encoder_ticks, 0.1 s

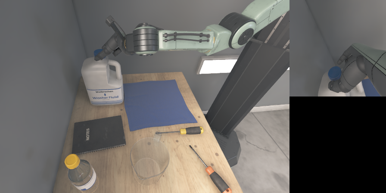R joints 31 51 47 -58 -80 140, 647 -584 268, 38 -69 -62, -88 -48 0, 42, tips 19 14 149, 20 97 150, 8 52 83, -14 49 74. Torso joints 800. Camera 999 -116 594, -58 -39 -72, -60 80 5
2405,2625,2581,1388,1141,3640,42,19,14,149,20,97,150,8,52,83,-14,49,74,800

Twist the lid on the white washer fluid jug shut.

2403,2617,2605,1390,1130,3627,52,19,8,149,19,104,150,8,52,88,-14,49,78,800
